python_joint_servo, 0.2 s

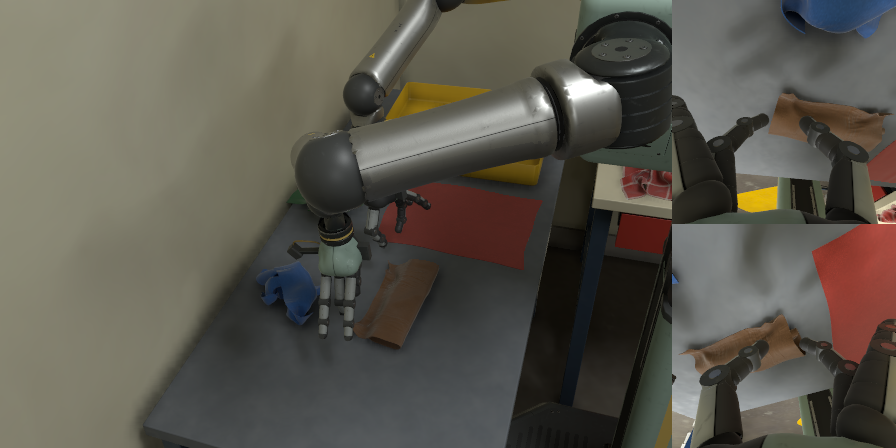R joints 81 11 -112 86 -67 0 -86, 455 -28 91, -14 1 -99, -33 -94 3, 35, tips 0 -27 145, 23 101 131, 0 26 146, -23 102 129. L joints 82 33 -113 96 -66 -4 -112, 466 178 92, -11 -1 -99, 9 -100 0, 35, tips 0 27 145, 23 -103 129, 0 -25 146, -23 -102 130. Torso joints 872. Base. Camera 96 1051 998, 32 -72 -61, -93 -35 -7
right.servo_j([1.408, 0.197, -1.953, 1.495, -1.170, 0.008, -1.498])
right.gripper.move(0.035)
right.move_thumb(0.000, -0.027, 0.145)
right.move_index(0.023, 0.101, 0.131)
right.move_middle(0.000, 0.026, 0.146)
right.move_ring(-0.023, 0.102, 0.129)
left.servo_j([1.429, 0.569, -1.969, 1.668, -1.153, -0.067, -1.963])
left.gripper.move(0.035)
left.move_thumb(0.000, 0.027, 0.145)
left.move_index(0.023, -0.103, 0.129)
left.move_middle(0.000, -0.025, 0.146)
left.move_ring(-0.023, -0.102, 0.130)
torso.move(0.872)
base.move(0.000, 0.000, 0.000)

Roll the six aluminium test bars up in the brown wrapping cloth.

right.servo_j([1.432, 0.245, -1.925, 1.608, -1.191, -0.052, -1.371])
right.move_thumb(0.000, -0.027, 0.144)
right.move_index(0.023, 0.102, 0.130)
right.move_middle(0.000, 0.025, 0.146)
left.servo_j([1.467, 0.617, -1.974, 1.777, -1.153, -0.118, -1.851])
left.gripper.move(0.036)
left.move_thumb(0.000, 0.028, 0.145)
left.move_middle(0.000, -0.026, 0.146)
left.move_ring(-0.023, -0.102, 0.129)
torso.move(0.870)
